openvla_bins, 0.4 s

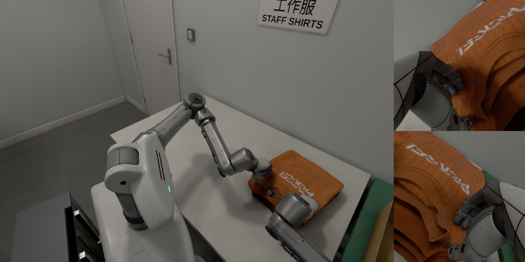R 394 327 753, 11 74 67, 85 -42 33, 34, tips 14 25 134, 25 76 135, 7 76 135, -12 76 131. L 298 222 889, 11 74 67, -85 42 -33, 44, tips 14 -20 134, 25 -81 135, 7 -81 135, -11 -81 131. Base. Camera 792, -2 -78 -63

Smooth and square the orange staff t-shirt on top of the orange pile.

128 133 132 127 128 128 42 129 141 125 128 121 127 128 124 127 128 125 128 128 132 131 128 128 128 105 128 126 128 128 129 128 128 128 128 128 128 128 128 128 128
